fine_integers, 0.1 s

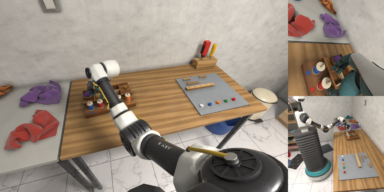R 658 -184 922, 0 2 -100, 92 40 1, 44, tips 15 17 125, 24 77 126, 6 76 125, -10 41 63, -21 39 58. Base. Head -37 43. Camera 77 -53 1453, 56 -44 -70, -60 -80 2
65814,-18414,92170,-17189,-26158,-283,4418,1467,1700,12454,2421,7652,12582,595,7583,12513,-989,4116,6305,-2142,3918,5754,0,0,0,-6431,7432

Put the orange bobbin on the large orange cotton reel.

65835,-18433,92656,-17176,-26137,-271,4419,1474,1712,12456,2418,7660,12580,591,7592,12509,-989,4116,6505,-2129,3905,5890,-2,-10,1,-6410,7434
